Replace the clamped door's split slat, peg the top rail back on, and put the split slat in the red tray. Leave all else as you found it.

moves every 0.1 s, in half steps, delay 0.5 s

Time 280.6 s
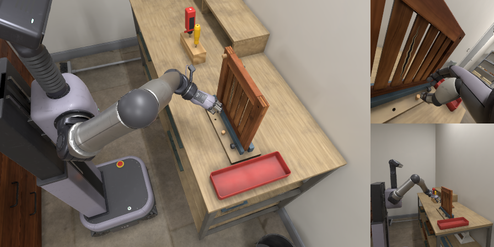C557 R527674387547587515574471440027t513520605i520559606m505559605r492534555e472604333

R502430576526500426500e473518609
R514436574523498431500e474526605
R527444570519498441500
R538460558515498456500
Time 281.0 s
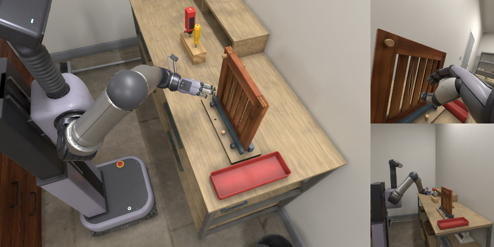C557 R521659396576560525559453434027t513520605i520559606m505559605r492534555e466599343

R543474543509500473500
R543488529
R541494520e521526508
R532496512
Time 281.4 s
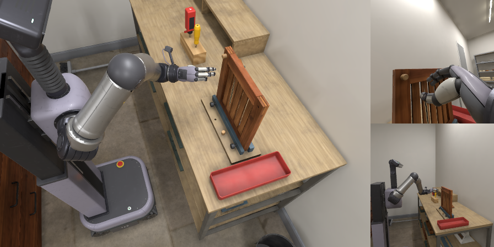C557 R522647408593521531537443427027t513520605i520559606m505559605r492534555e463602359

R521498506500500498500
hold
hold
hold
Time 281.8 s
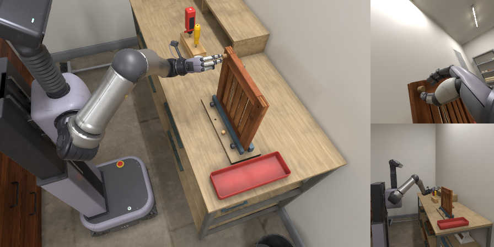C557 R529641416595501531526441423027t513520605i520559606m505559605r492534555e463607368

hold
hold
hold
R498500500
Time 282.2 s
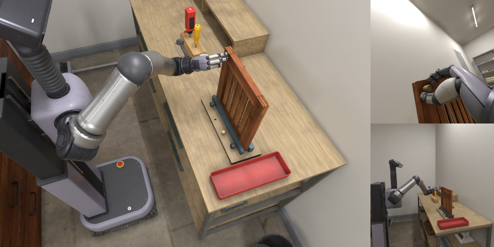C557 R533641417595500531526441423027t513520605i520559606m505559605r492534555e466610368

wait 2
Rt500505500i500494500m500495500
hold
R498498500t500505500i500494500m500495500
Rt500504500i500493500m500495500
Rt500504500i500494500m500495500
Rt500505500i500493500m500495500
Rt499500500i500493500m500495500
